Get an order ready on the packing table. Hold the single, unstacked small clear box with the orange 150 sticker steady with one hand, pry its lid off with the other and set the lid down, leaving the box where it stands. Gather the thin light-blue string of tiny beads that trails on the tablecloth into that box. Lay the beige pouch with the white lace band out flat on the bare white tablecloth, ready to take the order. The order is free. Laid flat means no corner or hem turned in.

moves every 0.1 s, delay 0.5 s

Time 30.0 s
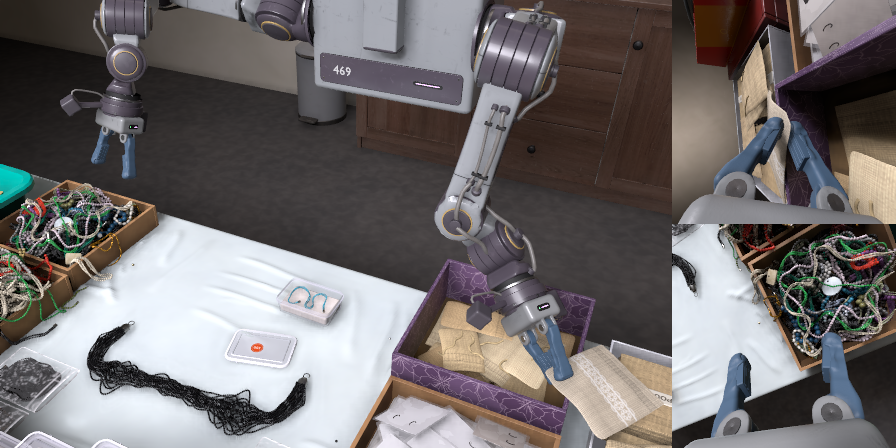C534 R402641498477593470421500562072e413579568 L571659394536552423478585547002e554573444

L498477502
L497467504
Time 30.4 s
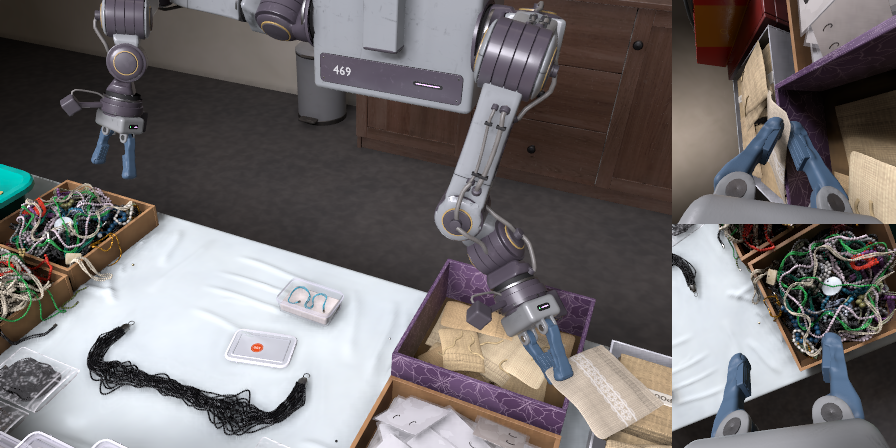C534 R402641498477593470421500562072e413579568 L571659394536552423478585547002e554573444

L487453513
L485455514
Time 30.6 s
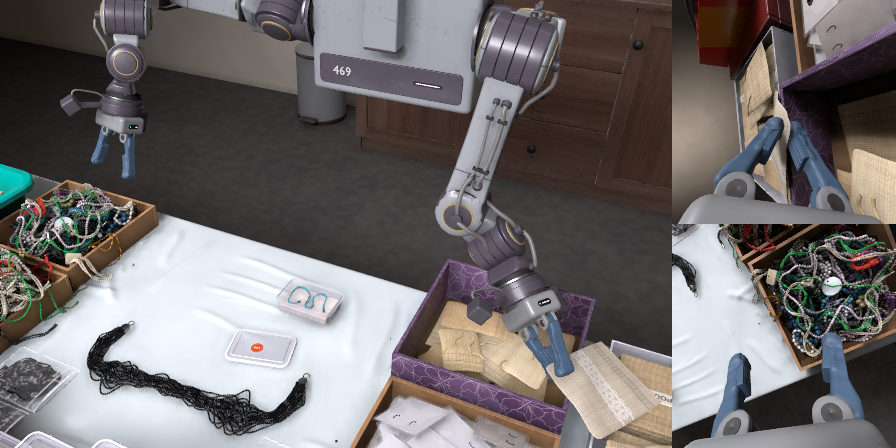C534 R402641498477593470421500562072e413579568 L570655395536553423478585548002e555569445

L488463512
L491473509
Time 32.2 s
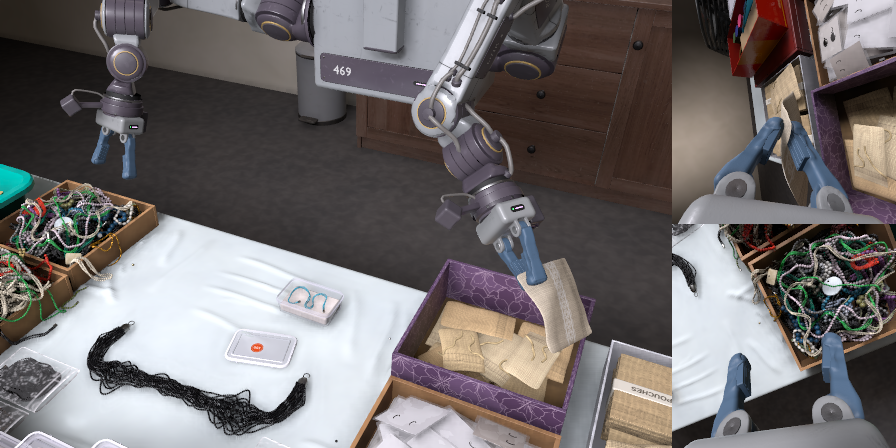C534 R402641498477593470421500562072e413579568 L558628405531553421482585550002e555546459

L439503531504523500500
L439503531504523500500
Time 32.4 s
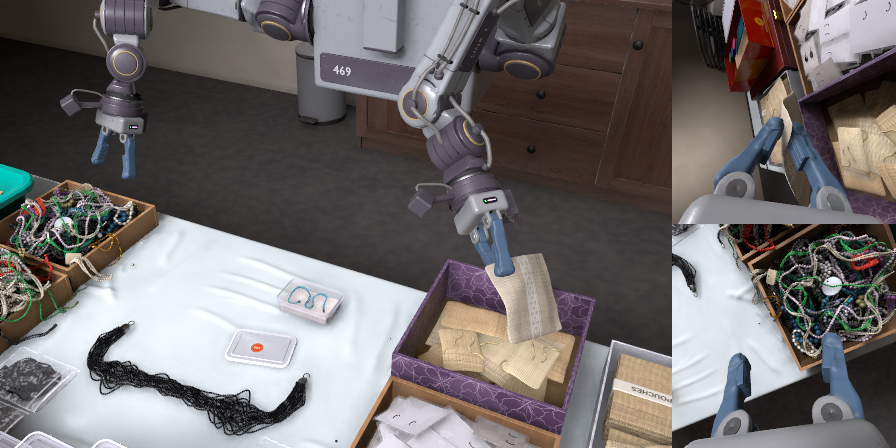C534 R402641498477593470421500562072e413579568 L546629410519555418490584554002e549544464

L440503531504523500500e492503504
L440502531503523499500e494506498
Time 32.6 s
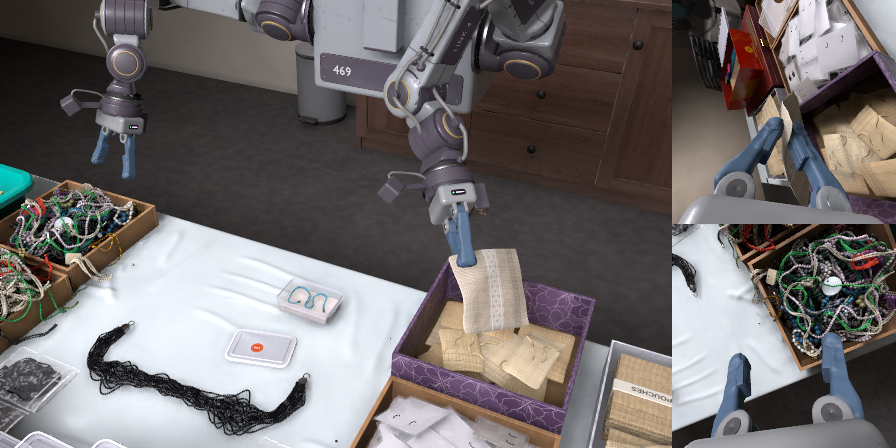C534 R402641498477593470421500562072e413579568 L535629416508556418498583556002e545544467

L439502531503523499500e494507497
L439502531503523500500e493508499
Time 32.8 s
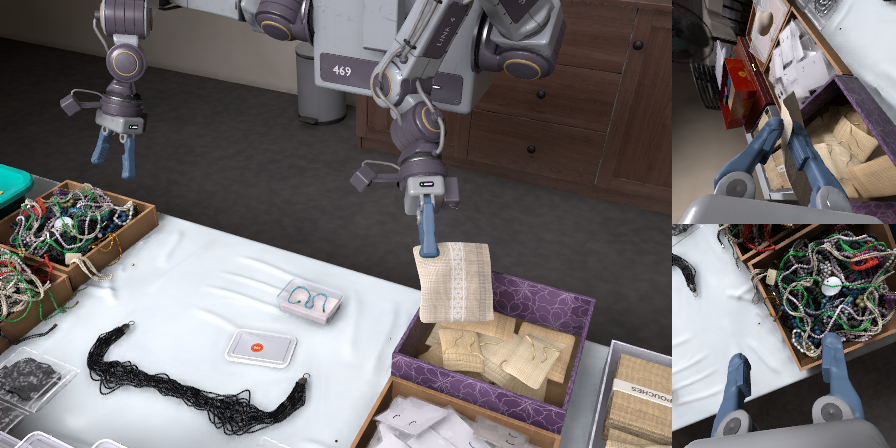C534 R402641498477593470421500562072e413579568 L524630421497558418507582557002e542544470

L439502532503523500500e494511494
L440502532503523500500e493512493
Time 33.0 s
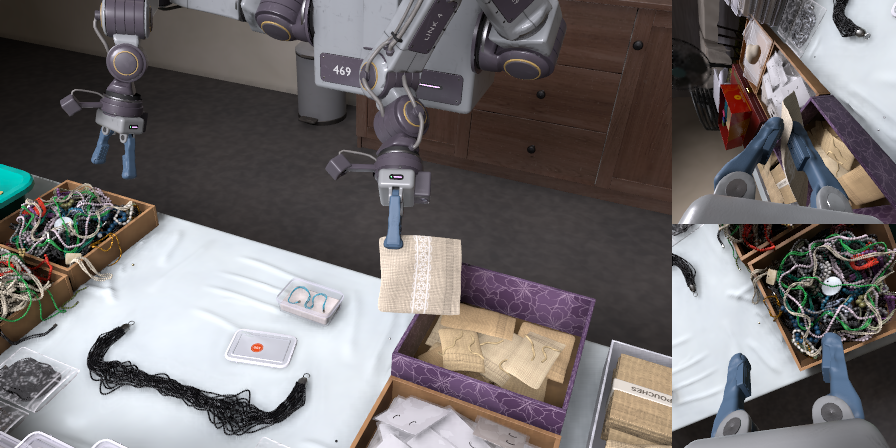C534 R402641498477593470421500562072e413579568 L516630426488559420513580558002e541544471

R500500500 L440502531503522500500e491513494
L441504531503522500500e490518492
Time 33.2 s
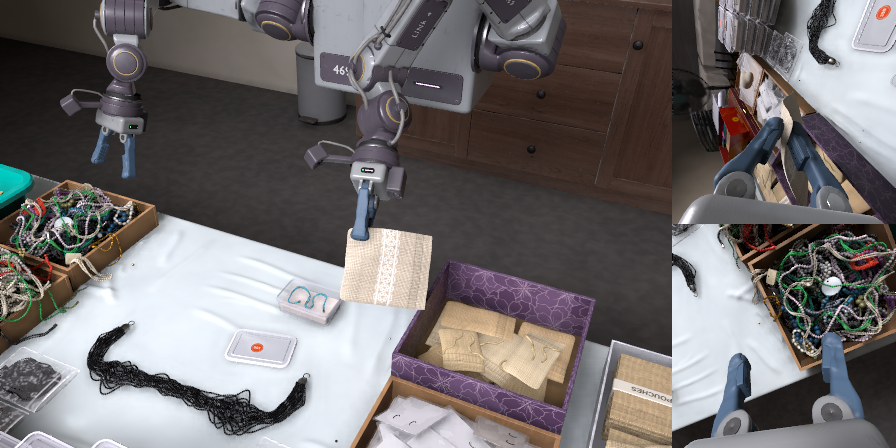C534 R402641498477593470421500562072e413579568 L502631433475561425524579557002e539545471

L444507531503520500500e489525488
L450514528503517500500e486535485
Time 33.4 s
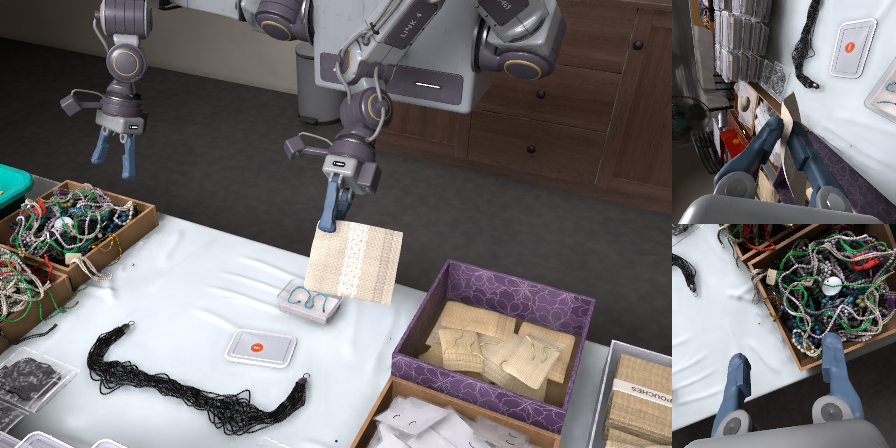C534 R402641498477593470421500562072e413579568 L494631437468562429530578555002e538546471

L456522524502513500500e483544485
L461531521501509500500e481551489
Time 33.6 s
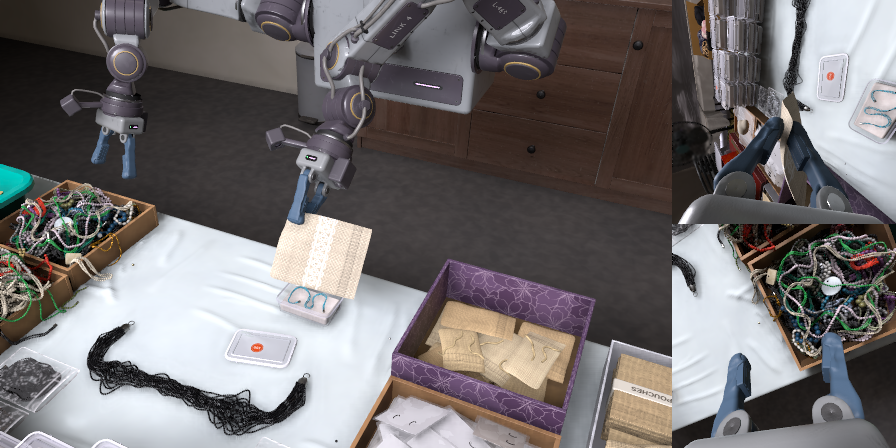C534 R402641498477593470421500562072e413579568 L483632443459564435538577552002e537548470

L465536520501506500500e481554495
L471538520501504501500e482554500
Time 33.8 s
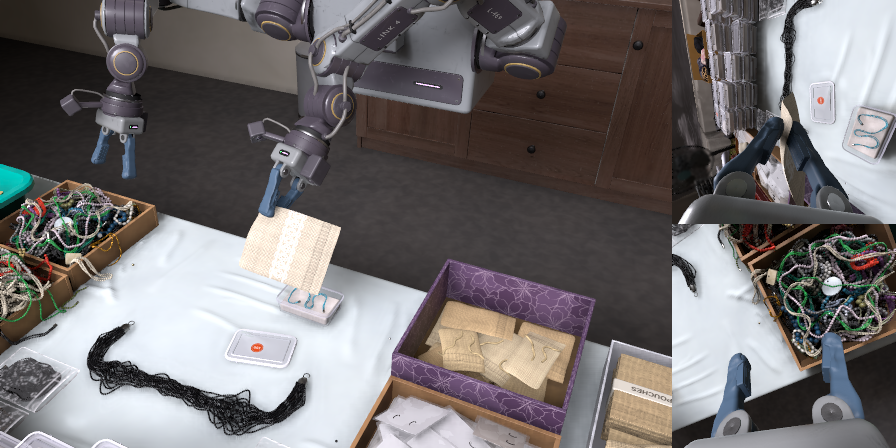C534 R402642498477593470421500562072e413579568 L470633450449566444546576546002e533554469

L478539521500503501500e486551504
L486539523500502500500e488548506
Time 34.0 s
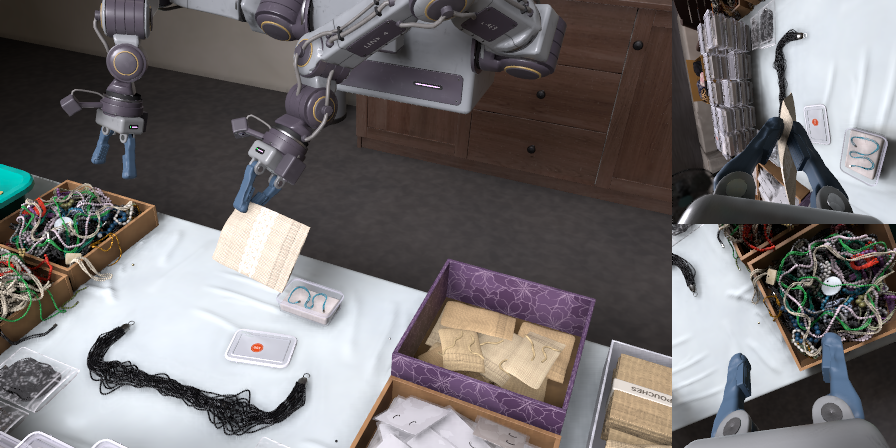C534 R402641498477593470421500562072e413579568 L461635455444567451551575543002e530561466

L492538525e494551506
L496538526e499554505
